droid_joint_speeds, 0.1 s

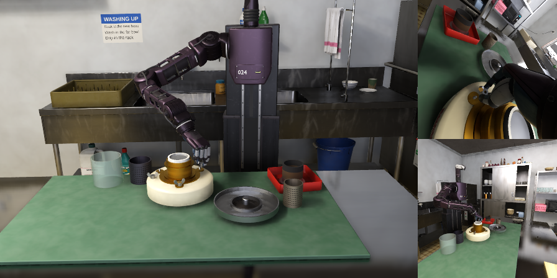R joints 50 53 -69 99 79 -47 -24, 475 -148 105, 0 0 -100, 48 88 0, 5, tips 13 27 104, 13 52 105, 6 37 57, -8 35 51, -18 34 46. Torso joints 750. Base. Camera 1669 64 601, -94 -14 -32, -15 99 -2

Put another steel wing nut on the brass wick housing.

[-0.07, 0.09, 0.00, 0.08, -0.02, 0.06, 0.00, 1.00, 0.000, 0.000, 0.000, 0.000, 0.000, 0.000, 0.000, 0.000, 0.000, 0.000, 0.000, 0.000, 0.000, 0.000, 0.000, 0.000, 0.000, 0.000, 0.00]
